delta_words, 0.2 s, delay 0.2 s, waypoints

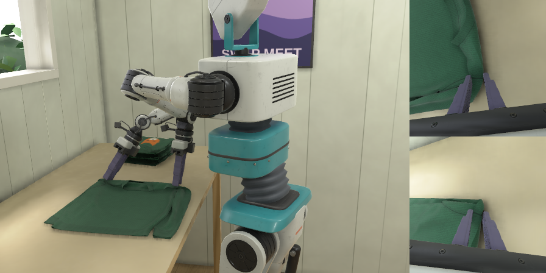R -397 545 1501, -55 80 -25, 21 42 88, 23. L -117 545 1430, -17 98 -10, 23 14 96, 27. Base. Camera 1379, -1 25 97, 100 2 0

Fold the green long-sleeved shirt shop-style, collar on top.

R right 1 up 3 away 5 tipaway 0 open 16 L right 1 up 4 away 6 tipaway 0 open 13 B500500500
